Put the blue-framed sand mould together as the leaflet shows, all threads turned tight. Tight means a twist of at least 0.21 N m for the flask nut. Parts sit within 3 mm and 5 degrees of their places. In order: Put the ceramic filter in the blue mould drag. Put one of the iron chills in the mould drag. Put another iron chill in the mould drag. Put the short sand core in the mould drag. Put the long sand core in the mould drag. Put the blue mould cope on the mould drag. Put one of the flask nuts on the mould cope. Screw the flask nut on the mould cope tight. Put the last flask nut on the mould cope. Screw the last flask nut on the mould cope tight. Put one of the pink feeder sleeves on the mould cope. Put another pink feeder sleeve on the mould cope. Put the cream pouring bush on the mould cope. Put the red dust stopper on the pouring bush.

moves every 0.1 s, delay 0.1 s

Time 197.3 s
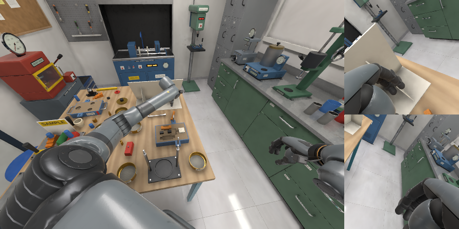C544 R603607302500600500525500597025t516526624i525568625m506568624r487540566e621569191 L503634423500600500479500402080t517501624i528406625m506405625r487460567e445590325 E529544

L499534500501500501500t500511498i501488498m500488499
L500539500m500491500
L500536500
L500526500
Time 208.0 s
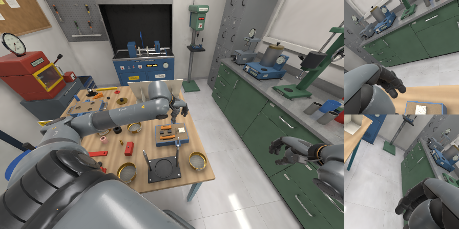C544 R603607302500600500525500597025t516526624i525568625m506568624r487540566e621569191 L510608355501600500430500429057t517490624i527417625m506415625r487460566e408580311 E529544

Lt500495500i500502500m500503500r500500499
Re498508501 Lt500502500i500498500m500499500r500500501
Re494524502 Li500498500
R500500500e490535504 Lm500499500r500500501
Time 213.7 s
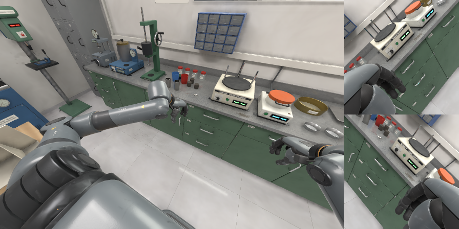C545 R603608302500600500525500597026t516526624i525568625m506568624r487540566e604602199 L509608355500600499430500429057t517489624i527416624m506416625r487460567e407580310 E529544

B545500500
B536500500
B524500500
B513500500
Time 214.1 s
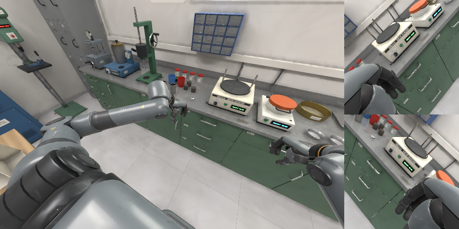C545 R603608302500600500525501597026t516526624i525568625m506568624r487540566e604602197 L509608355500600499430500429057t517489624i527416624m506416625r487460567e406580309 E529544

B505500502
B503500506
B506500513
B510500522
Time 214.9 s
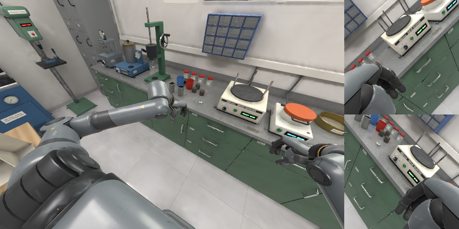C544 R603608302500600500525500597026t516526624i525568625m506568624r487540566e603602196 L509608356500600499430500429057t517489624i527416624m506416625r487460567e408580311 E529544

B526501550
B529502557
B532502562
L499501501 B534502566
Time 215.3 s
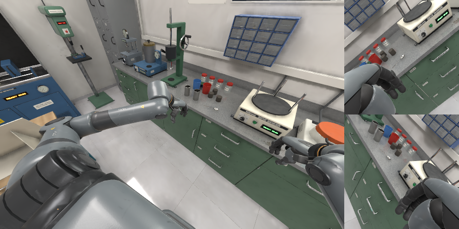C544 R603607303500600500525500597026t516526624i525568625m506568624r487540566e604602200 L509607356500600500430500429057t517489624i527416624m506416625r487460567e407580311 E529544

B536502569
B537503574
R499499500 B539503577
L499500501 B540503578
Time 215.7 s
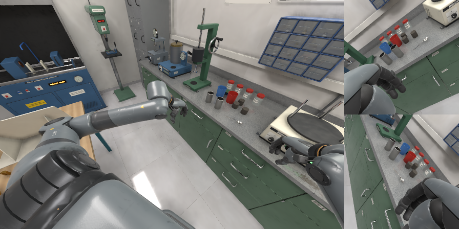C544 R603607303500600500525500597026t516526624i525568625m506568624r487540566e603602195 L509608356500600500430500429057t517489624i527416624m506416625r487460567e408580312 E529544

B541503579
R499500501 B542504583
B543504584
B543504582
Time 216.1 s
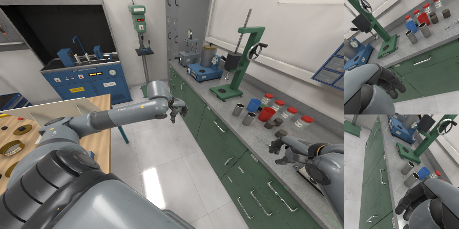C544 R603607303500600500525500597026t516526624i525568625m506568624r487540566e604602200 L509608356500600499430500429057t517489624i527416624m506416625r487460567e406579311 E529544

B543504581
B542504581
B542504580
B540503578
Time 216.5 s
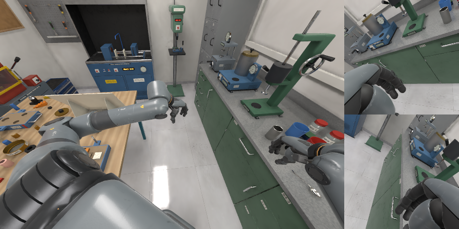C544 R603607303500600500525500597026t516526624i525568625m506568624r487540566e604602200 L509608356500600499430500429057t517489624i527416624m506416625r487460567e406579311 E529544

B539503575
B537503573
B536503571
B534503566
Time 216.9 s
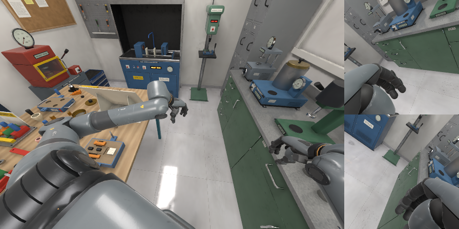C544 R603607303500600500525500597026t516526624i525568625m506568624r487540566e605602200 L509608356500600499430500429057t517489624i527416624m506416625r487460567e407579311 E529544

B532503560
R500500499 B529502555
L500499499 B526502549
B523502544
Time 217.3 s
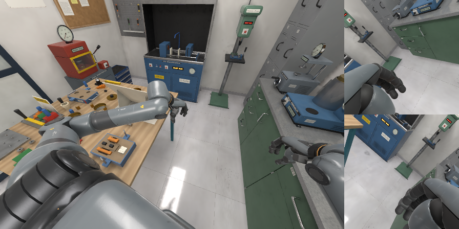C544 R603608302500600500525500597026t516526624i525568625m506568624r487540566e605602200 L509608355501600499430500429057t517489624i527416624m506416625r487460567e407579310 E529544

R500499498 B520502538
L500500499 B517502532
B513501525
B510501519
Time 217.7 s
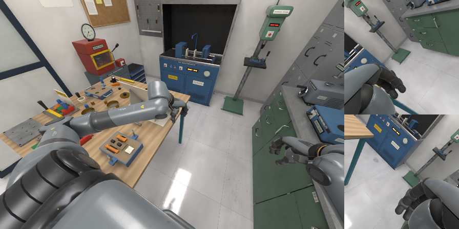C544 R603607302500600500525500597026t516526624i525568625m506568624r487540566e605602199 L509608355501600499430500429057t517489624i527416624m506416625r487460567e407580310 E529544

B507501513
R500499498 L501499498 B503501508
hold
R500500498
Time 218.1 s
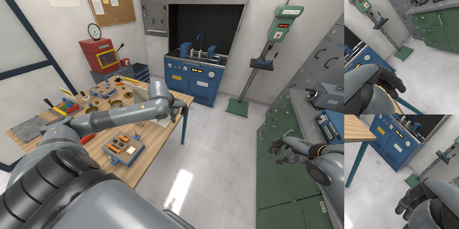C544 R603607302500600500525500597026t516526624i525568625m506568624r487540566e605602199 L509608355501600499430500429057t517489624i527416624m506416625r487460567e407580311 E529544

hold
hold
hold
hold
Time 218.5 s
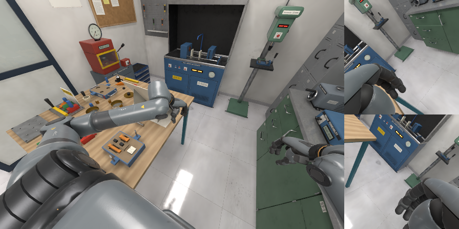C544 R603607302500600500525500597026t516526624i525568625m506568624r487540566e605602199 L509608355501600499430500429057t517489624i527416624m506416625r487460567e407580311 E529544

hold
hold
hold
B500500500
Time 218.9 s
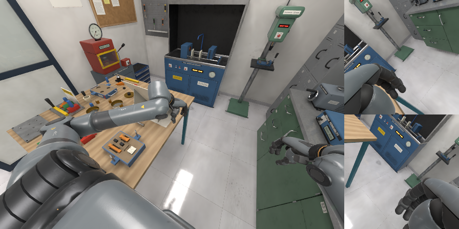C544 R603607302500600500525500597026t516526624i525568625m506568624r487540566e605602199 L509608355501600499430500429057t517489624i527416624m506416625r487460567e407580311 E529544

B501500500
B505500500
B510500500
B514500498
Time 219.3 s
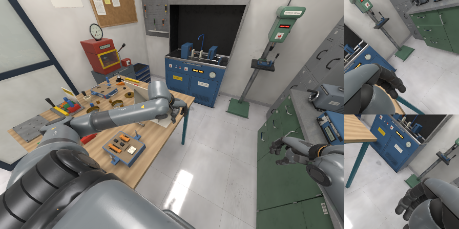C544 R603607302500600500525500597026t516526624i525568625m506568624r487540566e605603200 L510607356501600500430500429057t517489624i527416624m506416625r487460567e408580312 E529544

B519500496
B524500495
B528500494
B532499492
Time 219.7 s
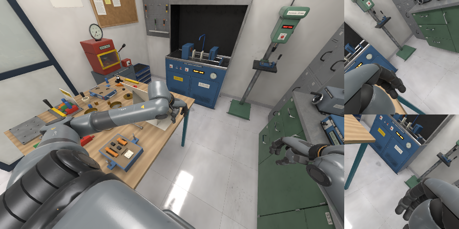C544 R603607302500600500525500597026t516526624i525568625m506568624r487540566e605602200 L509608356501600500430500429057t517489624i527416624m506416625r487460567e407580311 E529544

B536499492
B541499494
B545499495
B548499495
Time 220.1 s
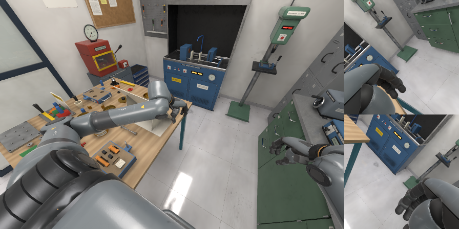C544 R603607302500600500525500597026t516526624i525568625m506568624r487540566e605602200 L509608356501600500430500429057t517489624i527416624m506416625r487460567e407580311 E529544

B552498496
B556498497
B559498499
B561499502
